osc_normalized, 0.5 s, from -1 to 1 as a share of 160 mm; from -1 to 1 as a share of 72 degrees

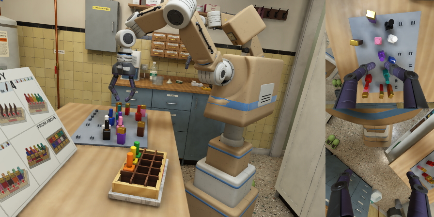R 279 50 1140, 0 0 -100, 0 100 0, 126, tips 0 -74 146, 0 74 147. L 270 550 1008, -1 1 -100, 71 71 0, 20, tips 0 19 146, 0 -18 146. Base. Camera -418 1071 1223, 64 -72 -27, -73 -68 10

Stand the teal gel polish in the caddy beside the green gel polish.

[0.000, 0.000, 0.000, 0.000, 0.000, 0.000, -1.00, 0.000, 0.000, 0.000, 0.000, 0.000, 0.000, 0.517, -0.311, -0.113, 0.000, -0.002, -0.137, 0.69, 0.000, 0.000, 0.000, 0.000, 0.000, 0.000, 0.000, 0.000, 0.000]
